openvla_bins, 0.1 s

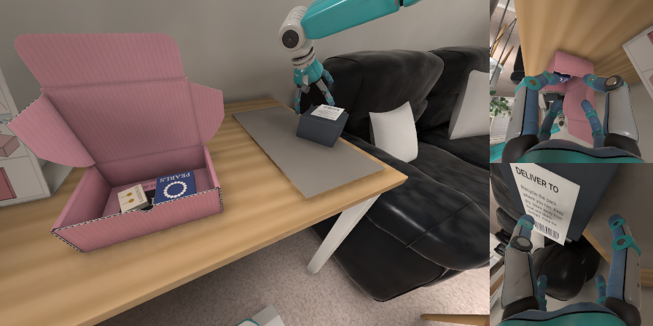R 234 -227 554, 52 47 72, -45 -57 69, 126, tips 0 -73 123, 73 0 123, 0 73 123, -73 0 123. L -371 49 144, 43 28 86, -89 30 34, 50, tips 0 32 123, 31 0 123, 0 -32 123, -32 0 123. Base. Head -26 39. Camera 1036, 0 -77 -63

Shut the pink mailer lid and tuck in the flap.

137 123 134 128 128 128 255 128 128 128 128 128 128 128 128 128 128 128 128 128 128 128 128 128 128 102 128 128 128 128 128 128 128 128 128 128 128 128 128 128 128 128 128
